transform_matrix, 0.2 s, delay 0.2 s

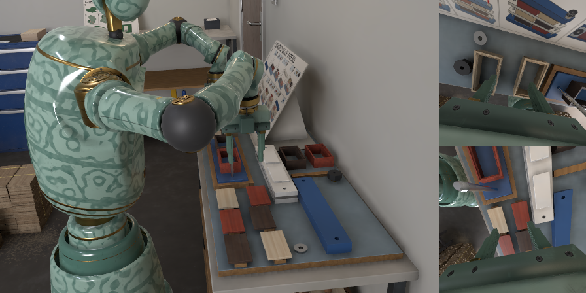R 427 -240 129, 0 1 -100, 100 -2 0, 60. L 412 225 76, 0 -1 -100, -1 -100 1, 66. Base. Camera 279 -1198 572, 8 92 -39, 99 -11 -5
right matrix: 0.020 1.000 0.001 0.427 1.000 -0.020 0.010 -0.240 0.010 0.001 -1.000 0.129; gripper: 0.060
left matrix: 1.000 -0.013 -0.004 0.412 -0.013 -1.000 -0.015 0.225 -0.004 0.015 -1.000 0.076; gripper: 0.066
base: 0.000 0.000 0.000

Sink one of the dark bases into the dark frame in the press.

right matrix: 0.021 1.000 0.001 0.440 1.000 -0.021 0.003 -0.331 0.003 0.001 -1.000 0.090
left matrix: 1.000 -0.013 -0.005 0.412 -0.013 -1.000 -0.013 0.225 -0.004 0.014 -1.000 0.076
